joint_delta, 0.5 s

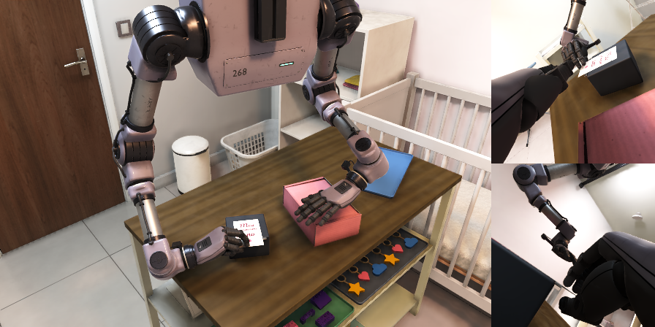R joints -28 14 81 114 -90 -127, 116 -90 877, 12 86 -50, 6 50 87, 13, tips 15 31 124, 22 59 125, 5 58 125, -11 40 66, -27 38 59. L joints -40 16 121 69 -74 -88, 146 156 897, 1 -32 -95, -10 94 -32, 29, tips 55 -104 74, 30 -143 97, 5 -153 102, -20 -145 98, -44 -122 85. Torso joints 629. Base. Camera 893 -423 1656, -78 35 -52, 43 90 -3

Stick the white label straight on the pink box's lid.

R500500500500500500489t500508500i500496500m500498500r500500500l500500500 L500500500500500500501t500500500i500500500r500501500l499500500 B500500500
